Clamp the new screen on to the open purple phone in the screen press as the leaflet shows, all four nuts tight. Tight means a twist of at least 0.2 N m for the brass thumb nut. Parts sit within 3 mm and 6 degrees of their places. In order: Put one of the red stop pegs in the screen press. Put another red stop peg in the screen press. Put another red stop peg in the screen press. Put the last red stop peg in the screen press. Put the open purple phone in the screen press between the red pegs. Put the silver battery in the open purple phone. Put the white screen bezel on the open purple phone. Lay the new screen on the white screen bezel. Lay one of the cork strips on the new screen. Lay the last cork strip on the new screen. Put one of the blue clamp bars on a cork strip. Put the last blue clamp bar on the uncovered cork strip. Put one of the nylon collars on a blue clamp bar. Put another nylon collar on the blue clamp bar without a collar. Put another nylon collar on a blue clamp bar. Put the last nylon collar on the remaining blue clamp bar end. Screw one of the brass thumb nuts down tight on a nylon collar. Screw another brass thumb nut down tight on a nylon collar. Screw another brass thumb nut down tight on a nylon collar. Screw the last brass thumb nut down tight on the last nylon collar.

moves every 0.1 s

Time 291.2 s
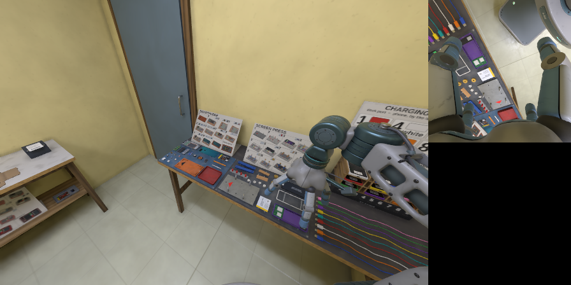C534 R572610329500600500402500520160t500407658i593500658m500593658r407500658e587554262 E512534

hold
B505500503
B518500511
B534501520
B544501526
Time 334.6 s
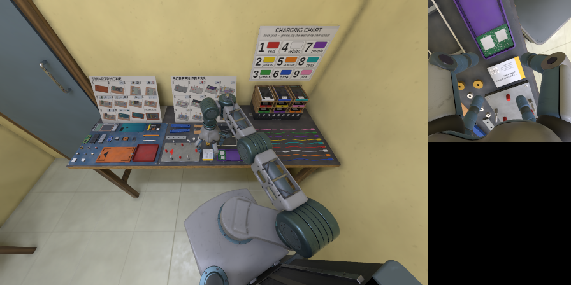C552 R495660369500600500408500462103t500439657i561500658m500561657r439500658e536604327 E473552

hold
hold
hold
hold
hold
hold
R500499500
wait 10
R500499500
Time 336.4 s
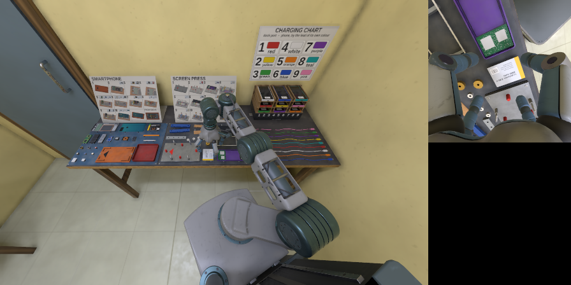C552 R495660369500600500408500462103t500439657i561500658m500561657r439500658e536604327 E473552

hold
hold
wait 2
R499499500499500500500
R498498499498499501500
R497496499497498502500
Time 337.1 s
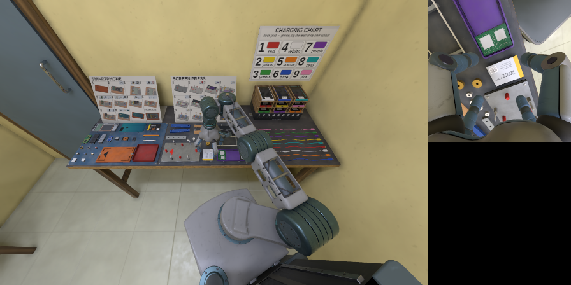C552 R495659369499600498408498461103t500439657i561500658m500561657r439500658e536602327 E473552

R496494498495497503500e503485499
R494493498494497504500e504481499
R494492498494497505500e505479502
R495491499494497505500e506476500
R496489500495496506500e506470499
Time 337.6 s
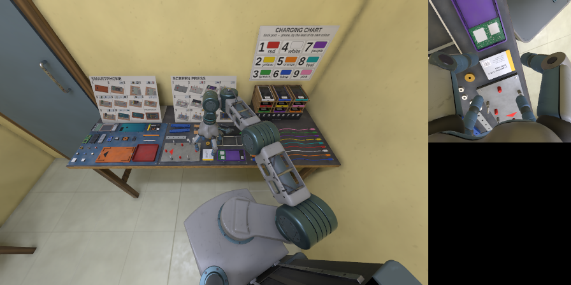C552 R492655368493599488410488457103t500439657i561500658m500561657r439500658e538592328 E473552

R497490500495496507500e508470499
R499492502497496507500e509470496
R503494503499496506500e509470495
R507495503501496505500e510468492
R512497504502496504500e511468490
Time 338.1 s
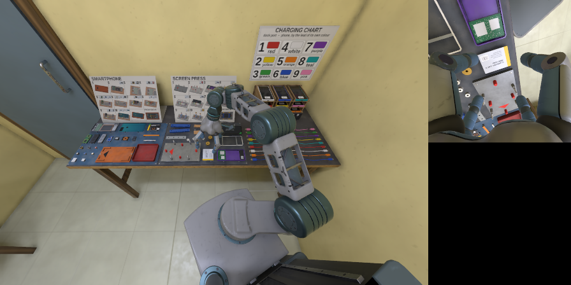C552 R493651369482597482417476450103t500439657i561500658m500561657r439500658e543575327 E473552

R518502502504496502500e509470490
R523504501505496500500e510473486
R529505500506495499500e512473485
R533506499507494497500e511476484
R535508497507493495500e509479485
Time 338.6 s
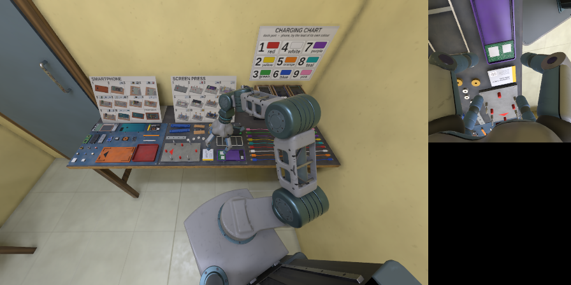C552 R507655370484598490422482441103t500439657i561500658m500561657r439500658e549561320 E473552

R535508494506493494500e508482487
R535508494506494493500e507485487
R534507493505494492500e506488486
R530506493504494493500e505491489
R524505494503495494500e504492491
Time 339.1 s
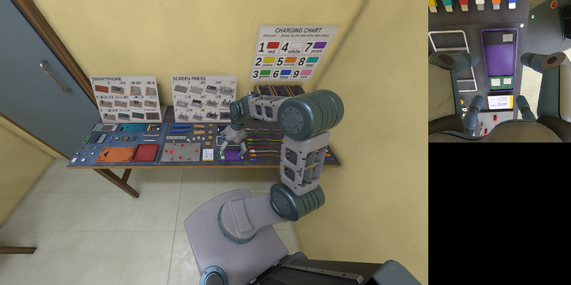C551 R525659367496600499428496431103t500439657i561500658m500561657r439500658e553554314 E473552

R518503495502497495500
R511502497501498496500
R506501498
hold
R500500500500500500500
hold
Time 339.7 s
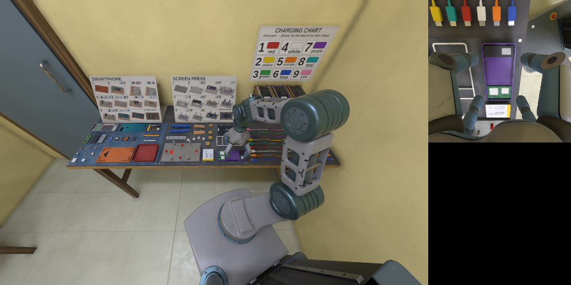C552 R530659366500600500430500429103t500439657i561500658m500561657r439500658e554553312 E473552

hold
R500503500
R500508500
R500517501
R499525501
R499526501
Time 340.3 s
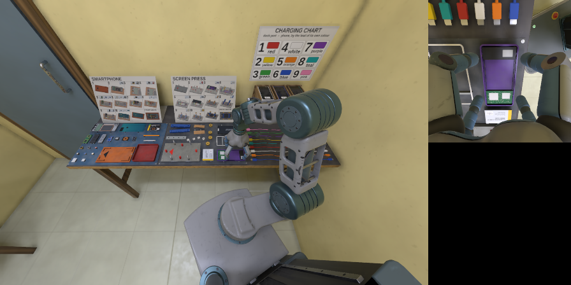C551 R530665366500600500430500429103t500439657i561500658m500561657r439500658e552555316 E473552

R500519500
R501510500
R500504500
hold
hold
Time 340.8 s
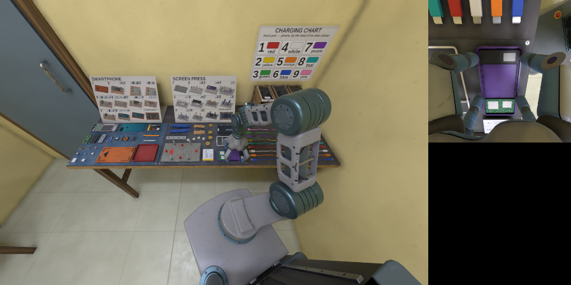C552 R530672366500600500430500429103t500439657i561500658m500561657r439500658e551556319 E473552

Rt500502500i499500500m500499500r501500500
Rt500505500i496500500m500495500r505500500
Rt500505500
Rt500505500i496500500m500495500r505500500
Rt500505500i495500500m500495500r505500500
Rt500501500m500495500r505500500
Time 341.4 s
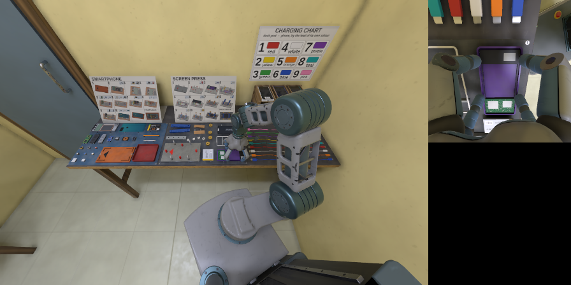C552 R530672366500600500430500429092t500445657i557500658m500556657r444500658e551556319 E473552

Rt500499500i495500500m500499500r505500500
Rt500503500i496500499m500496500
Rt500507500i489500499m500489499r511500499
Rt500512498i483500497m500483497r517500497
Ri482500497m500482497r518500497
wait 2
R499495500
R498488500
R488478501
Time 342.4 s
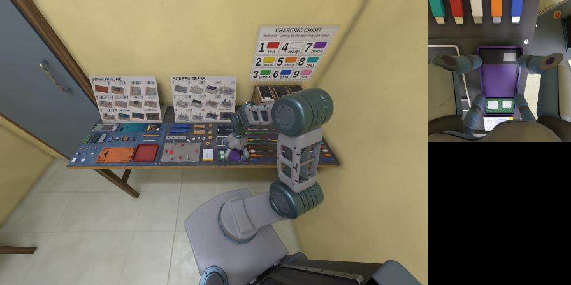C552 R529669366500600500430500429092t500445657i556500658m500556657r445500658e551555317 E473552

R472470503
R457472504
R447481504
R441490505
R439496505
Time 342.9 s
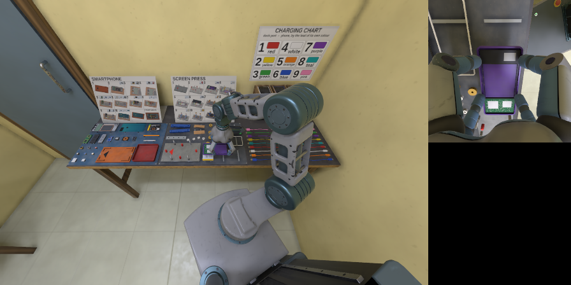C552 R507658368500600500430500429092t500445657i556500658m500556657r445500658e543554319 E473552

R439499505
R439500505e466513519
R439500505
R440500504
R442505505
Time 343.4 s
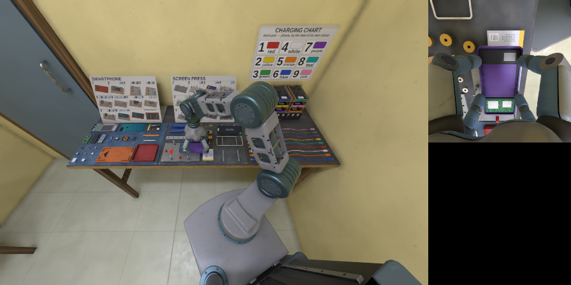C552 R474657370501600500430500429092t500445657i556500658m500556657r445500658e524560330 E473552

R446511504
R460516503
R478517502
R493513501
hold
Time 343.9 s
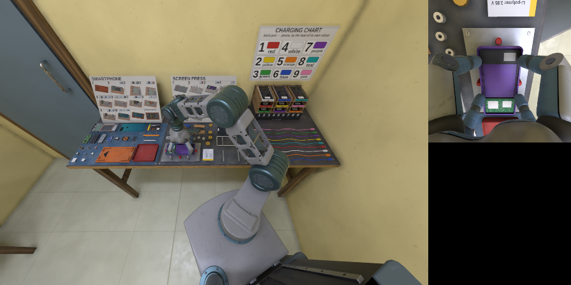C552 R456665371500600500430500429092t500445657i556500658m500556657r445500658e510566336 E473552

hold
hold
hold
R500500501
R501501501500499500500
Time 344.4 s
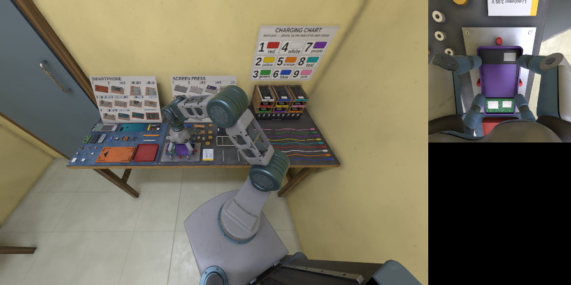C552 R456665372500600500430500429092t500445657i556500658m500556657r445500658e510566336 E473552

R501503501
R501505500
R500505500
R500505500
R500505500
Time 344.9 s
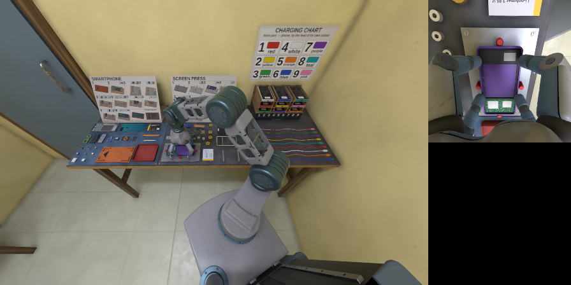C552 R457668372500600500430500428092t500445657i556500658m500556657r445500658e510567337 E473552

R500506500
R500505500
R500505500
R500504500
hold
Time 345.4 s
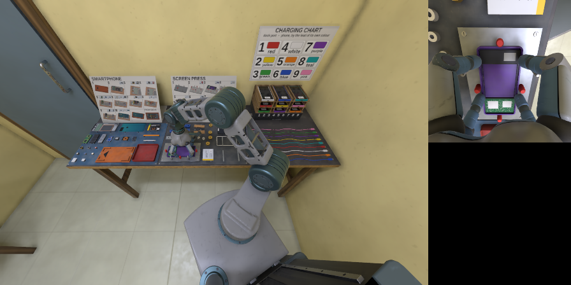C552 R457670372500600500430500428092t500445657i556500658m500556657r445500658e509568338 E473552

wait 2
Rt500510499i485500498m500485498r515500498
Rt500504500i492500499m500492499r507500499
Rt500498500i500500499m500501500r499500500
Rt500496500i503500500m500503500r497500500
Rt500496500i503500500r496500500
hold
Ri501500500
hold
Rr500500499
hold
R500493500
R500484500e507497495
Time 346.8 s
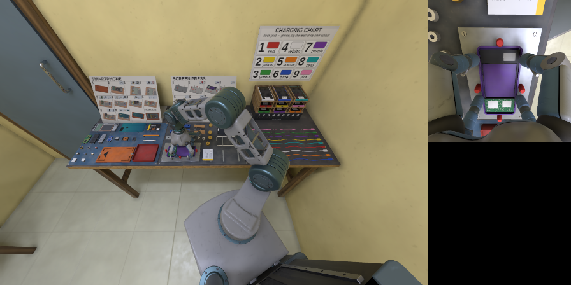C552 R457669372500600500430500428098t500441657i559500658m500558657r441500657e509568337 E473552

R500478500
R500476500r500500501
R499482500
R500492500
hold
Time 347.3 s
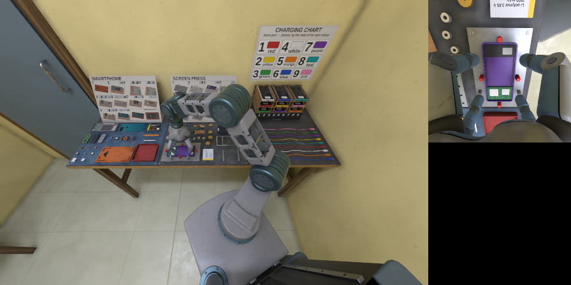C551 R457659372500600500430500428098t500441657i559500658m500558657r441500658e512565336 E473552

hold
Rt500501500i499500500m500499500r501500500
Rt500521500i487500500m500493500r514500500
hold
Rt500519500i487500500r513500500
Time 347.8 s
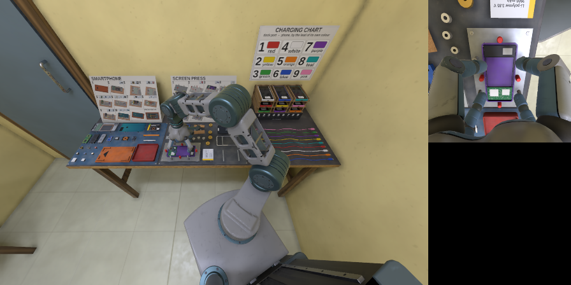C552 R457660372500600500430500428074t500459658i548500658m500553658r452500658e512565336 E473552

Ri488500500r512500500
Ri488500500r512500500
hold
hold
hold
hold
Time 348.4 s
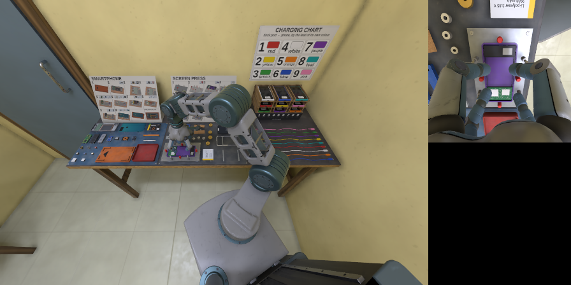C552 R457660372500600500430500428068t500465658i535500658m500552658r465500658e512565336 E473552

R509497499500494500500
R521495498500486500500
R541495496500474500500
R557500493500463500500
R564508492500458500500
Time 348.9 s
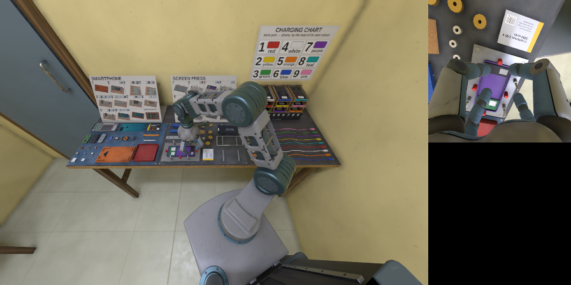C552 R473658370500600500460500408068t500465658i535500658m500552658r465500658e523560331 E473552

R560516493500460500500
R540520496499473500500
R519520498499487499500
R506513499500496499500
hold
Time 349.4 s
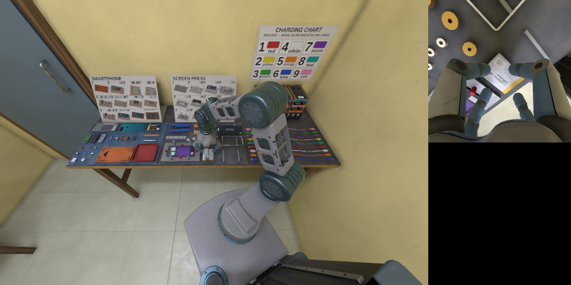C552 R491667368500600500501500400068t500465658i535500658m500552658r466500658e532558328 E473552

hold
hold
hold
hold
R501504501
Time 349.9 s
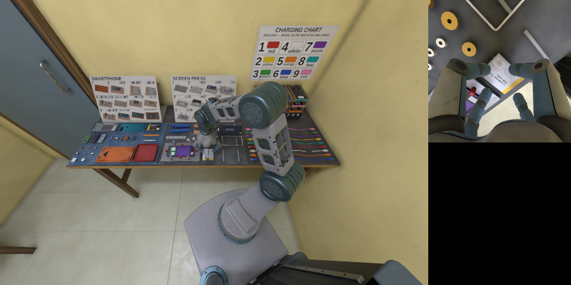C552 R491667368500600500500500400068t500465658i535500658m500552658r466500658e532558328 E473552

R501509502
R501511501
R500510500
R500506500
hold
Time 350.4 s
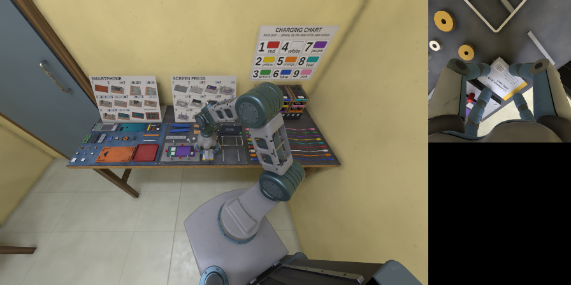C552 R491672369500600500500500400068t500465658i535500658m500552658r466500658e530560330 E473552

hold
hold
Rt500505500i494500500m500495500r506500500
hold
Rt500506500i494500500m500495500r506500500
Rt500505500i494500500m500495500r506500500
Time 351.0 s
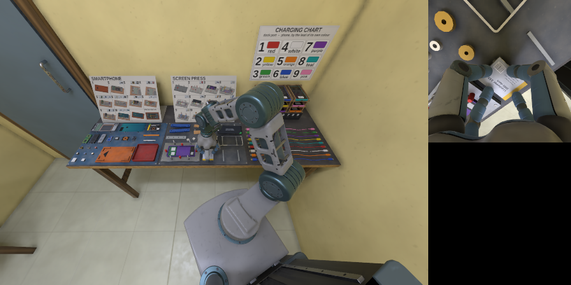C552 R491671369500600500500500400058t500469658i530500658m500547658r471500658e530560330 E473552

Rt500501500i499500500m500495500r506500500
Rt500500499i499500499m500495500r501500499
Rt500505498i494500497m500496499r506500497
Rt500508498i489500496m500491498r511500496
Rt500511496i484500494m500486496r515500494
Rr516500494
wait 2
R500496500
R499488500500501500500
